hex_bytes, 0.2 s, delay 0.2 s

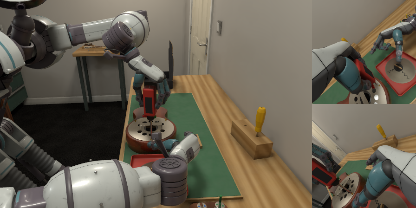R 38 434 636, -39 34 86, 91 0 41, 80, tips 21 -11 152, 21 126 154, 9 54 93. L -27 347 746, -2 100 -1, -98 -2 21, 36, tips 22 -26 153, 29 -83 155, 6 -83 154. Base. Camera 585, -1 43 90, 100 2 0

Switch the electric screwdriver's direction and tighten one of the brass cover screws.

8008008008008008005468008008008008008008008008008007F9805800800800D33800800800800800800800800800800800800
